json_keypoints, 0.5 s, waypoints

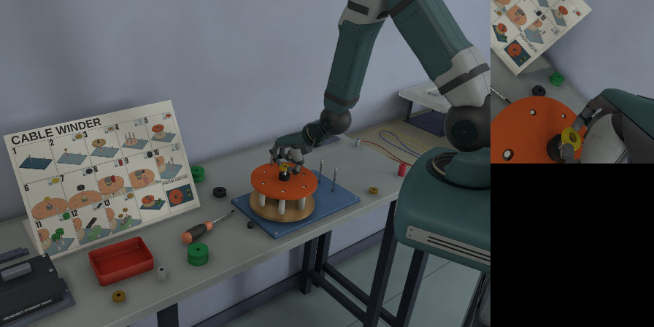R 497 -108 130, 10 -3 -100, 96 -27 10, 12, tips 17 28 106, 17 66 108, 7 45 65. Base. Camera 41 937 787, 42 -76 -49, -86 -50 3
{"arm": {"points": [485.2, -105.2, 249.4, 481.1, -103.9, 128.4, 512.1, -112.8, 131.6], "thumb": [17.4, 27.7, 106.3], "index": [17.4, 65.6, 107.7], "middle": [6.5, 44.6, 64.7]}, "base": [0.0, 0.0, 0.000]}

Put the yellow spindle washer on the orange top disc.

{"arm": {"points": [484.3, -105.0, 238.0, 486.3, -105.3, 117.6, 505.4, -110.7, 119.6], "thumb": [17.5, 30.1, 105.3], "index": [17.9, 61.7, 106.3], "middle": [6.6, 44.6, 64.6]}}
